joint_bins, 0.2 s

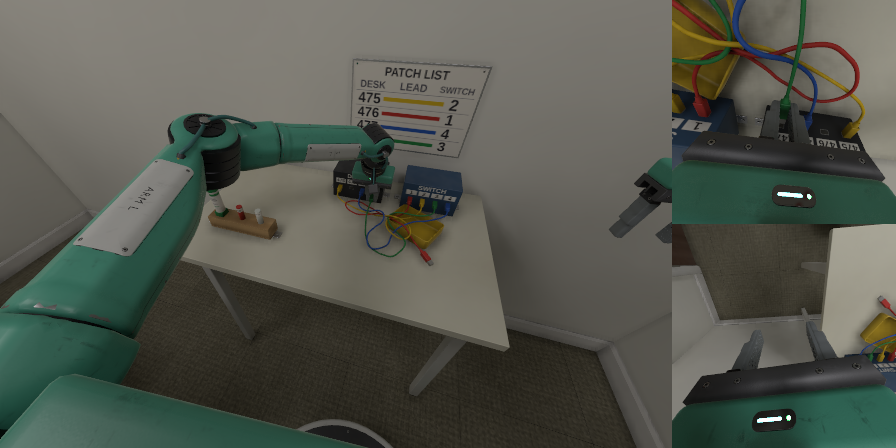R joints 130 69 -117 105 -74 97 -147, 519 -436 236, 0 0 -100, 0 100 0, 60. L joints 97 9 -109 62 -87 67 -132, 769 21 58, 25 -3 -97, 11 99 -1, 12. Torso joints 516. Camera 136 14 532, 71 14 -69, 19 -98 0

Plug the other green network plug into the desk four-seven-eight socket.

128 128 128 128 128 128 128 139 127 125 129 121 130 131 122 1 128
